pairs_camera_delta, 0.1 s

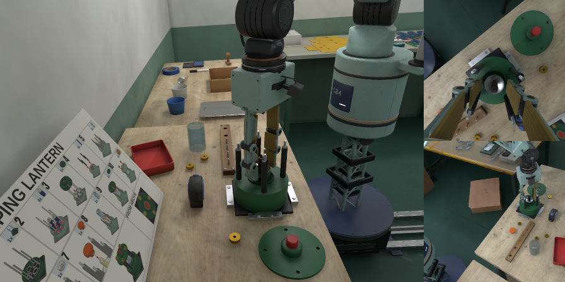R 120 54 741, 6 87 49, -70 39 -60, 62. Base. Camera 525, -6 -87 -49

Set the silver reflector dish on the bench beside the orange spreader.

position x=+0 y=+0 z=+0 grip=-20 | base forward=+0 left=+0 turn_left=+0.0
